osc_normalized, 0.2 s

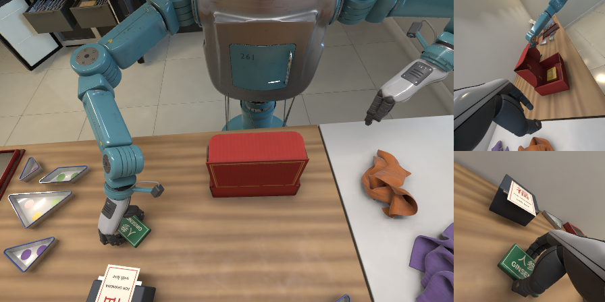R 683 -329 18, 0 0 -100, 86 -51 0, 57, tips 15 8 124, 21 80 126, 4 79 126. L 419 270 193, 6 -7 -100, -64 76 -9, 14, tips 15 -27 125, 15 -67 126, 7 -43 74. Base. Camera 808 -10 633, -52 -11 -84, -10 99 -7

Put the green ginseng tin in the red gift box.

[0.000, 0.000, 0.000, 0.000, 0.000, 0.000, 0.19, 0.006, 0.134, -0.013, 0.002, -0.085, -0.009, 0.000, -0.006, -0.008, 0.000, 0.000, 0.000, 0.000, 0.000, 0.000, 0.72, 0.000, 0.000, 0.000, 0.000, 0.000, 0.000, 0.000, 0.000, 0.000, 0.000, 0.000, 0.000]
